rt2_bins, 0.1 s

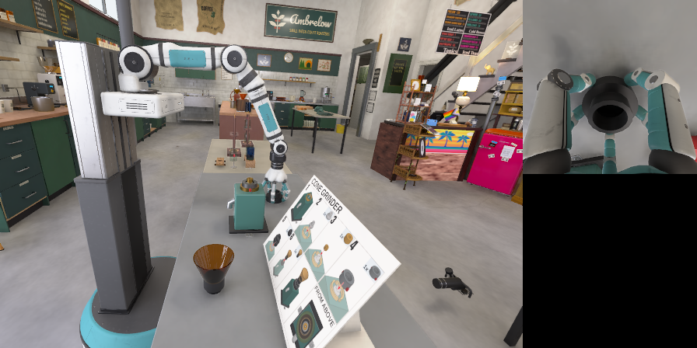R 622 80 19, 0 0 -100, 40 -92 0, 80, tips 0 -47 147, 45 -15 147, 28 39 146, -28 39 147, -46 -15 147. Base. Camera 497 -1013 521, 5 94 -33, 100 -3 6

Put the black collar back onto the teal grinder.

0 128 128 128 128 128 128 157 128 143 123 108 134 119 116 110 120 141 110 120 148 134 119 128 128 128
